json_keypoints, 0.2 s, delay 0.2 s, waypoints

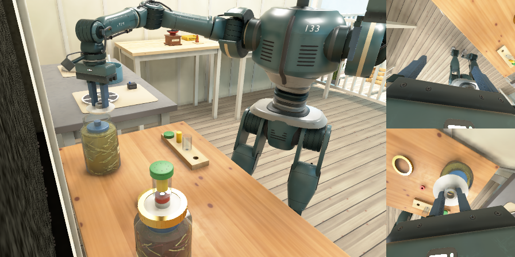R 536 -435 243, 1 1 -100, 17 -99 -1, 29. L 331 253 437, 0 0 -100, 0 -100 0, 110. Base. Camera 1072 226 568, -76 -46 -45, -53 85 2
{"right": {"points": [535.1, -436.3, 362.9, 531.8, -411.4, 243.0, 540.0, -459.5, 242.7]}, "left": {"points": [330.7, 253.0, 557.0, 330.8, 188.0, 437.1, 330.7, 318.0, 437.0]}, "base": [0.0, 0.0, 0.000]}

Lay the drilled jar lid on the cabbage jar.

{"right": {"points": [541.5, -456.6, 352.5, 537.9, -435.1, 232.8, 544.8, -475.1, 232.3]}, "left": {"points": [330.6, 253.5, 556.6, 330.6, 188.4, 436.6, 330.5, 318.4, 436.5]}, "base": [-0.5, 0.0, 0.000]}
